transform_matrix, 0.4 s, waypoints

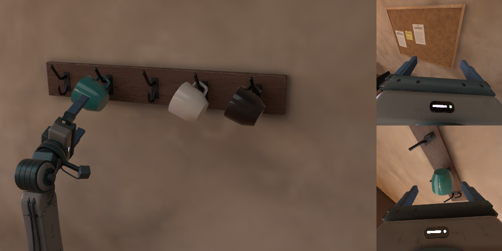R 664 -273 1598, 91 -1 41, 38 40 -84, 110. L 326 519 1610, 91 41 -7, 41 -91 -5, 110. Camera -342 -954 1917, 89 35 -28, 36 -93 -1
right matrix: 0.158 0.379 0.912 0.664 -0.917 0.398 -0.007 -0.273 -0.365 -0.835 0.411 1.598; gripper: 0.110
left matrix: 0.089 0.408 0.909 0.326 -0.020 -0.912 0.411 0.519 0.996 -0.054 -0.073 1.610; gripper: 0.110

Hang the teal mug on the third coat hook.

right matrix: 0.157 0.377 0.913 0.663 -0.917 0.399 -0.007 -0.248 -0.367 -0.836 0.408 1.599
left matrix: 0.087 0.406 0.910 0.325 -0.022 -0.912 0.409 0.518 0.996 -0.055 -0.070 1.610
